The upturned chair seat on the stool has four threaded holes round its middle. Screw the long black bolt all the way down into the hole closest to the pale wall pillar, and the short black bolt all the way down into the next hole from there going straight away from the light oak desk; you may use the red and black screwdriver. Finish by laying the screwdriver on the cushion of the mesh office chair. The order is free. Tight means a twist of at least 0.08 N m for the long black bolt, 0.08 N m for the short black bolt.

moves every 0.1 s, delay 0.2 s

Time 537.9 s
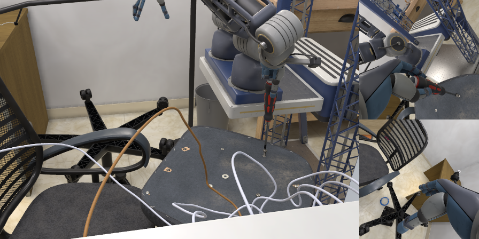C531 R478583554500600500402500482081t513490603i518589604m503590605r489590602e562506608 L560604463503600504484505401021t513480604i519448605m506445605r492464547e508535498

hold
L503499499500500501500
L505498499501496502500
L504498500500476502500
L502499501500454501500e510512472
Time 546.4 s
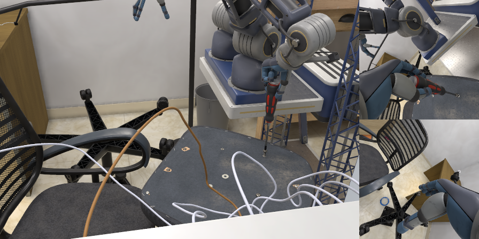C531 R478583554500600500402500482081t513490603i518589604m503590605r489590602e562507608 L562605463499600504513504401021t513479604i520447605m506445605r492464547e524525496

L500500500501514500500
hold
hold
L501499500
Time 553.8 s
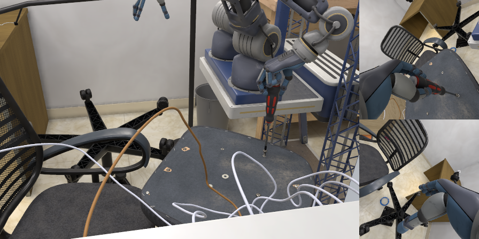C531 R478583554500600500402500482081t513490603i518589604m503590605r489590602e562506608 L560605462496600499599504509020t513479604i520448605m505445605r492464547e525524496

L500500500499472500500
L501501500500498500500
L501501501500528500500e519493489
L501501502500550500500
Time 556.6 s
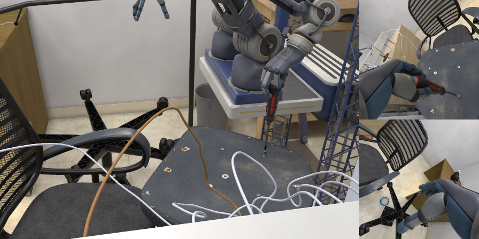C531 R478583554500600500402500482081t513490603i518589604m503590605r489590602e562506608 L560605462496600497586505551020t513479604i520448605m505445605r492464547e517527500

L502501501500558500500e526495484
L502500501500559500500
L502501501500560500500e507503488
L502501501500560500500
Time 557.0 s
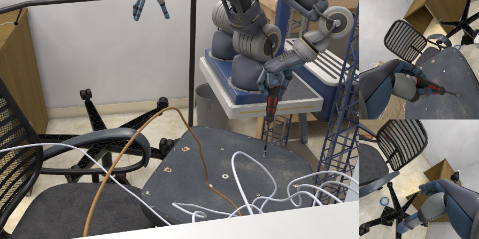C531 R478583554500600500402500482081t513490603i518589604m503590605r489590602e562507608 L561605463496600500597504476020t513479604i520448604m505445605r492463547e528524494

L502500500501559500500
L502501500501559500500e488504504
L502501499500560500500
L502500499500553500500e489497515
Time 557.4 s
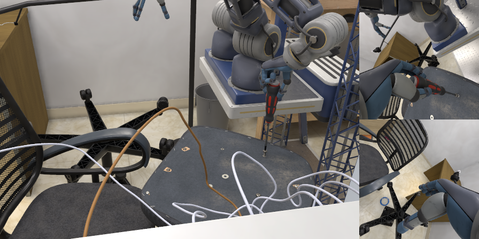C531 R478583554500600500402500482081t513490603i518589604m503590605r489590602e562506608 L561605463498600504544504410020t513479604i520448604m505445605r492463547e526525494

L501500499501531500500
L501500500501511500500
L501500500
hold
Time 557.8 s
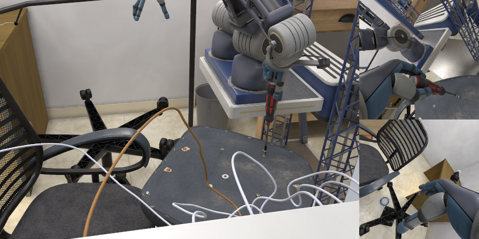C531 R478583554500600500402500482081t513490603i518589604m503590605r489590602e562506608 L562605463500600505496505400020t513479604i520448604m505445605r492463547e523524498

hold
L501499500
L501498500500493500500
L500498501500472501500
L500499502500452501500
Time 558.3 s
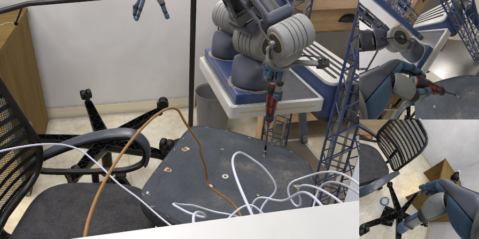C531 R478583554500600500402500482081t513490603i518589604m503590605r489590602e562506608 L562605463500600505500505400021t513480604i520448604m505445605r492464547e523524497

L500499501500443500500
L499499501500442500500e505504490
L499499500500443500500e506498499
L500499500499443501500e511489511
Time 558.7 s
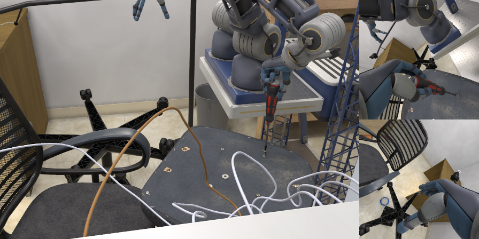C531 R478583554500600500402500482081t513490603i518589604m503590605r489590602e562506608 L561605463497600503571504430021t513480604i520448604m505445605r492464547e526526492

L500499500499442501500
L499499500500442500500
L499499500500443500500e475503518
L500499500500450501500
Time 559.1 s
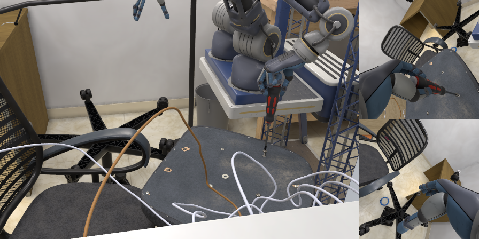C531 R478583554500600500402500482081t513490603i518589604m503590605r489590602e562507608 L560605463496600498599504509021t513480604i520448604m505445605r492464547e527523498

L500500499500471501500
L501501500500498500500
L501501501500528500500e519494489
L501501502500550500500
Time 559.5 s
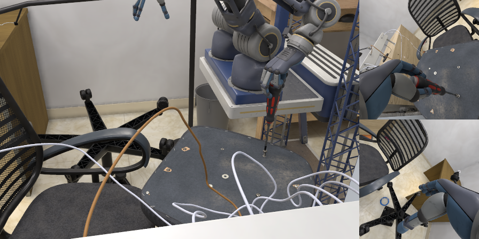C531 R478583554500600500402500482081t513490603i518589604m503590605r489590602e562506608 L560605462496600497586505551021t513480604i520448604m505445605r492464547e519525502

L502501501500558500500e526497481
L503501501500560500500
L503501501500560500500e507505486
L502500501500560500500
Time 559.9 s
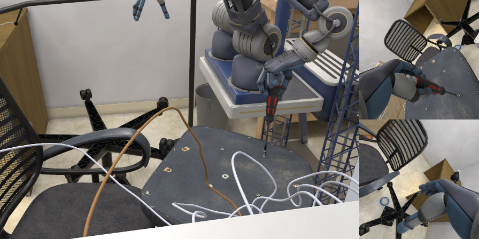C531 R478583554500600500402500482081t513490603i518589604m503590605r489590602e562506608 L561605463496600500597504475020t513480604i520448604m505445605r492463547e529523495

L502500500501560500500
L502501499501560500500e487505502
L502501499500559500500
L502500499500552500500
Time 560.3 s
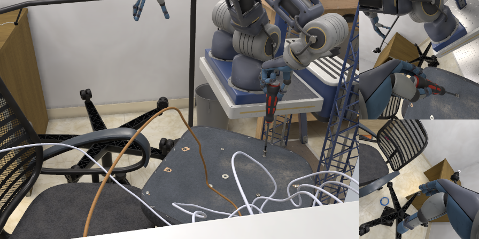C531 R478583554500600500402500482081t513490603i518589604m503590605r489590602e562506608 L561605463498600504543504410020t513480604i520448604m505445605r492463547e527524494

L501499499501531500500
L500498500501504500500
L500498501500473500500e500506489
L501499501499452500500e507505484
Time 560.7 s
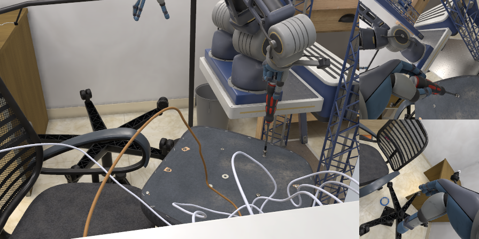C531 R478583554500600500402500482081t513490603i518589604m503590605r489590602e562506608 L561605463500600505500505400021t513480604i520448604m505445605r492463547e525523498

L500499501500444501500
L500499501500442501500
L499499501500442500500
L499499501500442500500
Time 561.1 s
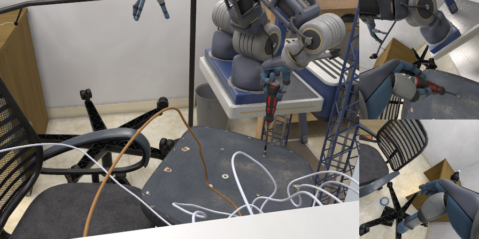C531 R478583554500600500402500482081t513490603i518589604m503590605r489590602e562506608 L561605463496600503571504430021t513480604i520448604m505445605r492464547e529524493

L499499500500443501500e495495512
L499499499499443500500
L500499499500442500500e475504519
L500499500500449501500
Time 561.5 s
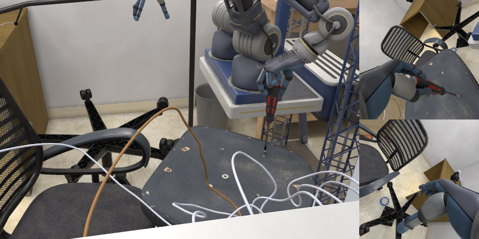C531 R478583554500600500402500482081t513490603i518589604m503590605r489590602e562506608 L560605462496600499599504509021t513480604i520448604m505445605r492464547e527522498

L500500500499472501500
L501501500500499500500
L501501501500528499500e519495488
L501501501500549500500
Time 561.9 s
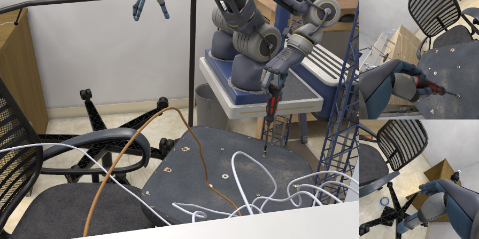C531 R478583554500600500402500482081t513490603i518589604m503590605r489590602e562507608 L560605462496600497586505551021t513480604i520448604m505445605r492464547e520524502

L502501501500558500500e526497480
L503501501500560500500
L503501501501560500500e506505485
L502501501500560500500
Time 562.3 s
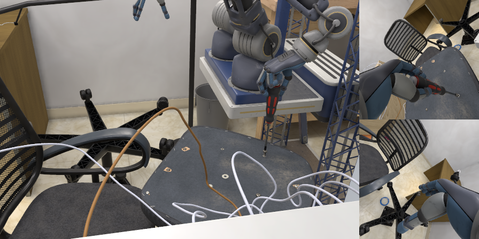C531 R478583554500600500402500482081t513490603i518589604m503590605r489590602e562506608 L561605463496600500597504475020t513480604i520448604m505445605r492463547e529523495

L502501500500560500500
L502501500501560500500e487505502
L502500499501560500500
L502500499500552500500
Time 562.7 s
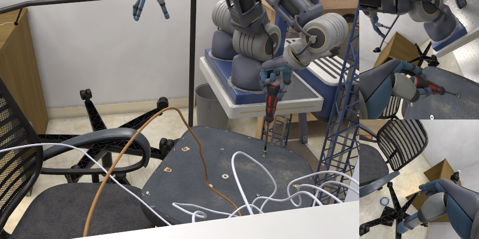C531 R478583554500600500402500482081t513490603i518589604m503590605r489590602e562506608 L561605463498600504543504410020t513480604i520448604m505445605r492463547e528524494

L502500499500531500500e494499510
hold
hold
hold
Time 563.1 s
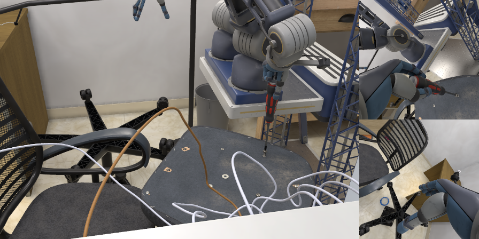C531 R478583554500600500402500482081t513490603i518589604m503590605r489590602e562506608 L562605463500600504496504400020t513480604i520448604m505445605r492463547e525523498

hold
L500498500500497501500
L500498501500476501500
L500499502500454500500
L500499501500444500500
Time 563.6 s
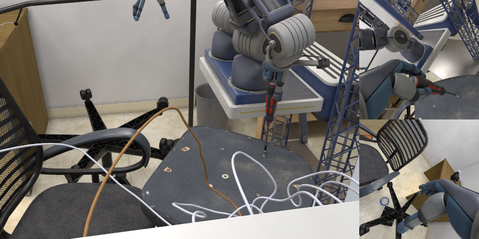C531 R478583554500600500402500482081t513490603i518589604m503590605r489590602e562506608 L561605463499600504502504400021t513480604i520448604m505445605r492464547e525524497

L500499501500443501500
L500499501500443501500e504500496
L499499500500442500500
L499499500500442500500e493498508
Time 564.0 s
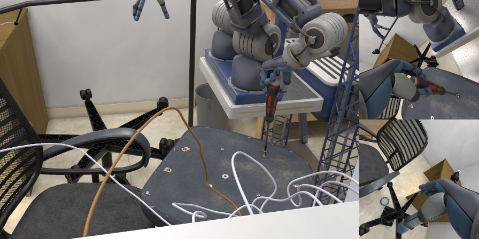C531 R478583554500600500402500482081t513490603i518589604m503590605r489590602e562506608 L561605463496600502575504435021t513480604i520448604m505445605r492464547e528525493

L499499500500443501500
L499499499500443501500e477504515
L500499499500446500500
L500500500499467500500
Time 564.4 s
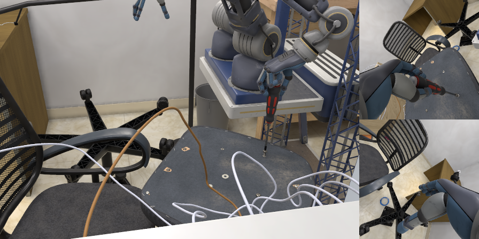C531 R478583554500600500402500482081t513490603i518589604m503590605r489590602e562506608 L560605463495600499599505516021t513480604i520448604m505445605r492464547e522525497

L500501500499493500500
L501501501500523500500e516495490
L502501502501546500500
L502501501501557500500e528495482
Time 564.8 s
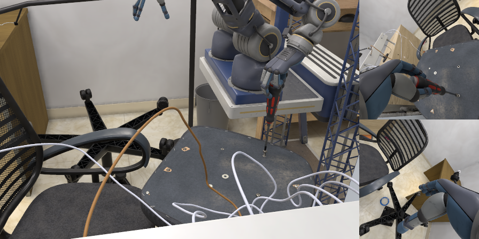C531 R478583554500600500402500482081t513490603i518589604m503590605r489590602e562506608 L560605462497600496587505548020t513480604i520448604m505445605r492463547e519526499

L502501501500560500500t499479493i499503499
L502500501500560500500e509503487
L503500501500560500500
L503501500501560500500
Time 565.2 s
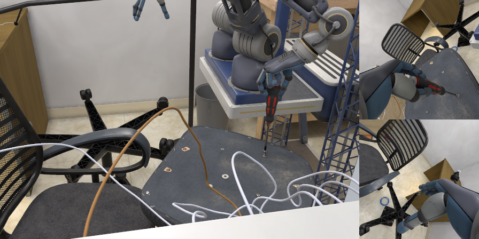C531 R478583554500600500402500482081t513490603i518589604m503590605r489590602e562506608 L561605463496600500595504469021t513479604i520448604m505445605r492463547e528524493

L503501499501559500500e494501504
L502500499500559500500
L501500499500556501500
L501499499501536501500
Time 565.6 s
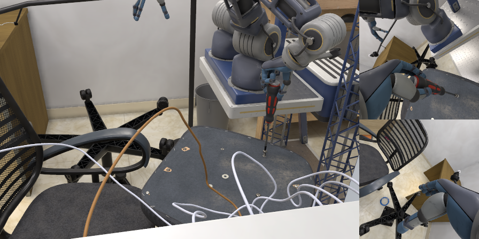C531 R478583554500600500402500482081t513490603i518589604m503590605r489590602e562506608 L561605463498600504538504407021t513479604i520448604m505445605r492463547e526524495

L501498500500510500500
L501498501500479500500
L500499501500454500500e503508483
L500499501500444500500
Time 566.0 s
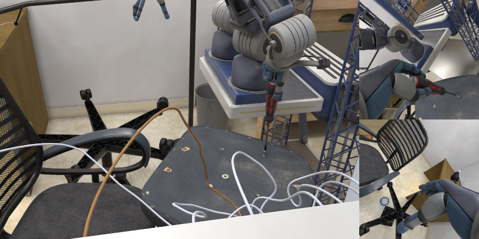C531 R478583554500600500402500482081t513490603i518589604m503590605r489590602e562506608 L561605463499600504502504400021t512479604i520448604m505445605r492463547e526523497

L499499501500442501500
L499499500500442501500e504500496
L500499500500443500500
L499499500500443500500e494498509
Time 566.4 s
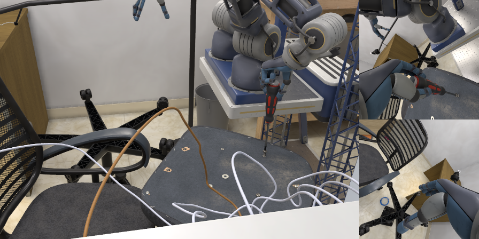C531 R478583554500600500402500482081t513490603i518589604m503590605r489590602e562506608 L561605463496600502576505435021t512479604i520448604m505445605r492463547e528525492

L499499500499442500500
L499499500499442500500e477504516
L500499499500447501500
L500500499500467501500
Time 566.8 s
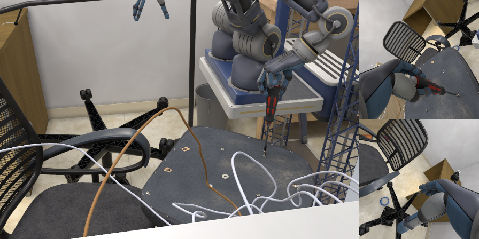C531 R478583554500600500402500482081t513490603i518589604m503590605r489590602e562506608 L560605463496600498599504516021t512479604i520448604m505445605r492463547e522525498

L501501500500492500500
L501501501500523500500e515496491
L501501502500547500500
L502501501500557500500e527495483
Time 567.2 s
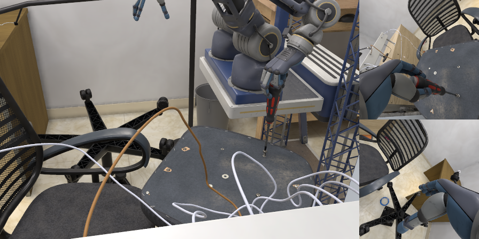C531 R478583554500600500402500482081t513490603i518589604m503590605r489590602e562506608 L560605462496600497587505549021t512479604i520448604m505445605r492463547e520526499

L503501501500559500500
L503501501500560500500e509503487
L502501501500560500500
L502501500501560500500
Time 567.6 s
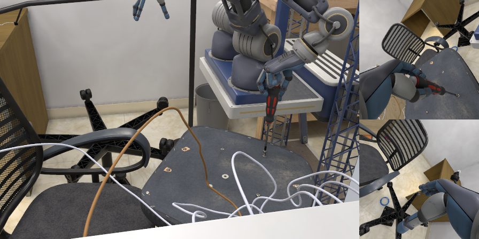C531 R478583554500600500402500482081t513490603i518589604m503590605r489590602e562506608 L561605463496600500595504469021t512479604i520448604m505445605r492463547e528525493

L503501499500560500500e493501504
L502501499500560500500
L501500499501556500500
L501500499501536500500
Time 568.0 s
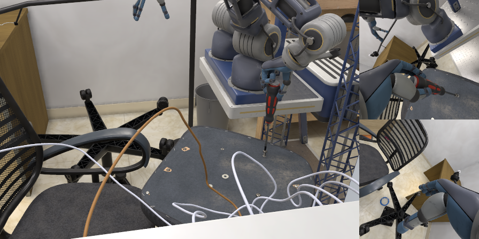C531 R478583554500600500402500482081t513490603i518589604m503590605r489590602e562506608 L561605463498600503538504407021t512479604i520448604m505445605r492463547e526524495

hold
hold
L501499500
L501498500500497501500
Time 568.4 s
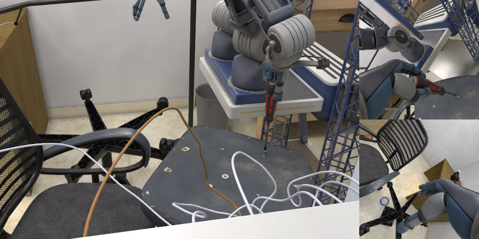C531 R478583554500600500402500482081t513490603i518589604m503590605r489590602e562506608 L562605463500600505497505400021t512479604i520448604m505445605r492463547e525523498

L501498501500477501500
L500498501500455500500
L500499501500445500500
L500499501500442501500e505503490
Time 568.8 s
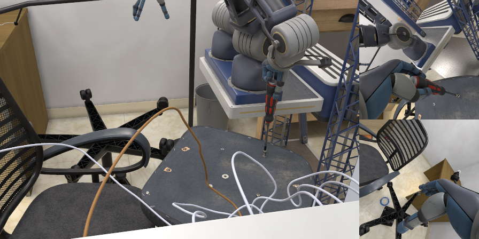C531 R478583554500600500402500482081t513490603i518589604m503590605r489590602e562506608 L561605463499600504521504402021t512479604i520448604m505445605r492463547e526524495

L499499501500442501500
L499499500500443500500
L499499500499443500500e494497509
L499499500499442500500
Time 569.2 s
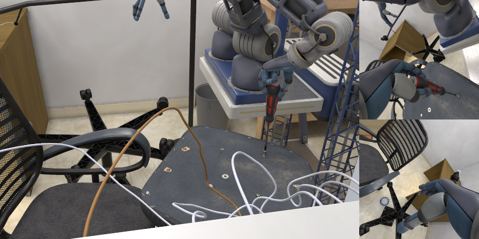C531 R478583554500600500402500482081t513490603i518589604m503590605r489590602e562506608 L561605463496600502588505453021t512479604i520448604m505445605r492463547e528524493

L499499499500442500500t501479494m499517492e477504516
L500499499500447501500e469511515
L500500500499467501500
L501501500500492500500
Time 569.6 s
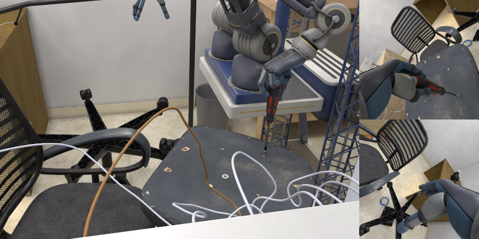C531 R478583554500600500402500482081t513490603i518589604m503590605r489590602e562506608 L560605462496600498593504537021t512479604i520448604m504445605r492463547e519526499

L501501500501523500500
L501501502500547500500e530490485
L502501502500557500500
L502500501500559500500e518500484
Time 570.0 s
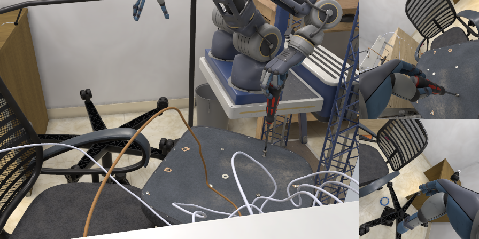C531 R478583554500600500402500482081t513490603i518589604m503590605r489590602e562506608 L560605462496600498594505533020t514479604i520448604m504445605r492463547e523525497

L503500501500560500500t498479493
L503501501500560500500e502504492
L502501500500559501500
L502500499501559500500
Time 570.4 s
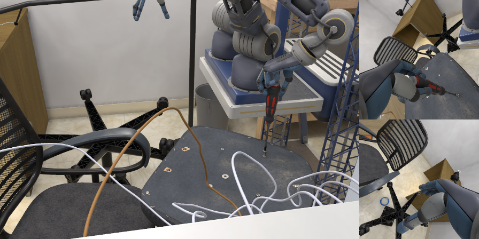C531 R478583554500600500402500482081t513490603i518589604m503590605r489590602e562506608 L561605463496600502586504449020t513479604i520448604m504445605r492463547e528525493

L502500499500560500500
L502500499500556500500e491496516
L501499499501535500500
L500498500501509500500
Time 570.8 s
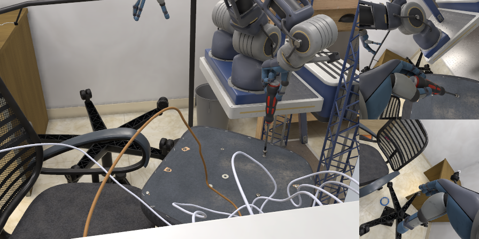C531 R478583554500600500402500482081t513490603i518589604m503590605r489590602e562506608 L562605463499600504516504401020t513479604i520448604m504445605r492463547e525524497

L500498501500478500500
L500499502500454500500
L500499501500444501500
L500499501500443501500t497479493
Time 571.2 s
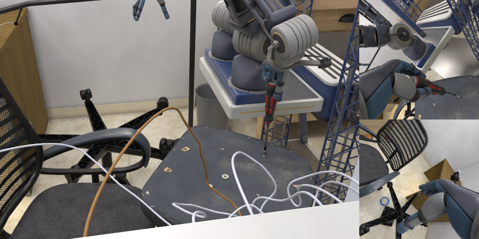C531 R478583554500600500402500482081t513490603i518589604m503590605r489590602e562506608 L561605463499600504521504402020t513479604i520448604m504445605r492463547e526525495

L499499501500442500500e503500497
L499499500500442500500
L499499500499443500500e494498509
L500499500499443500500
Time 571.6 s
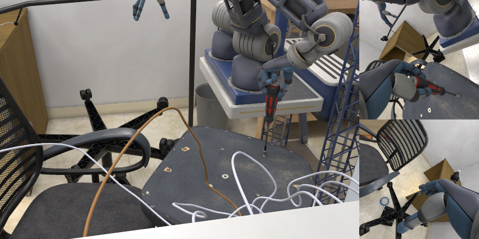C531 R478583554500600500402500482081t513490603i518589604m503590605r489590602e562506608 L561605463496600502588504453020t512479604i520448604m504445605r492463547e528525493

L499499499500442501500e477504515
L500499499500446501500
L500500500499467500500
L500501500499493500500
